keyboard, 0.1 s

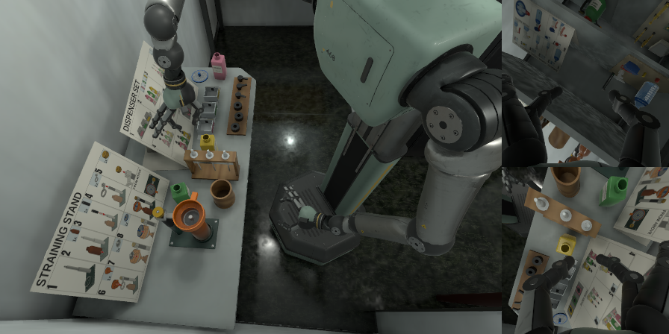R -247 708 538, -4 98 -20, -90 -12 -42, 33, tips 0 -26 145, 23 102 129, 0 24 146, -23 103 129. L 64 1090 365, -85 38 37, -14 50 -85, 71, tips 0 46 145, 23 -102 129, 0 -43 147, -23 -102 129. Base. Camera 1794, -5 88 47, 100 6 0

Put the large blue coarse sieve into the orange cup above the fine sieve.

R> a3 f2 w23 k1 e1
